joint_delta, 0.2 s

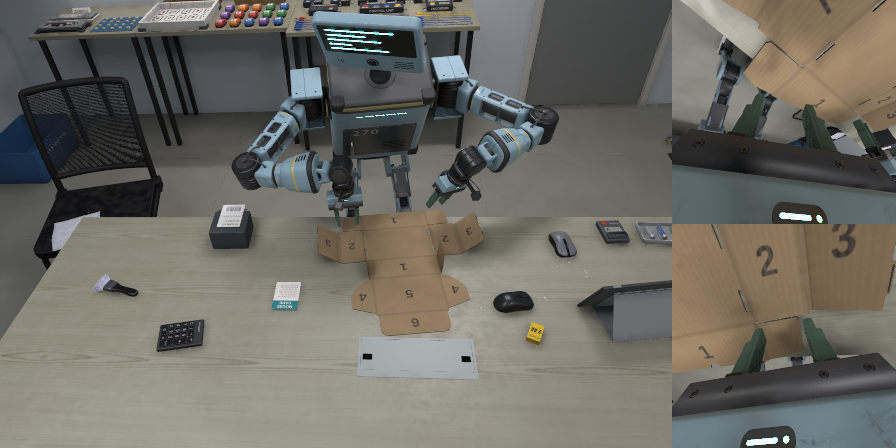R joints 102 42 -75 122 -104 95 -102, 432 -149 43, 3 6 -100, -1 -100 -6, 51. L joints 113 53 -85 119 -75 74 -90, 411 148 74, -21 -41 -89, 50 -83 26, 51. Torso joints 316. Base. Camera 1717 -209 1169, -75 1 -66, 7 100 -6

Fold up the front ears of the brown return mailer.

R488529506538513496510500 L545474468524431551444500 T499 B500500500
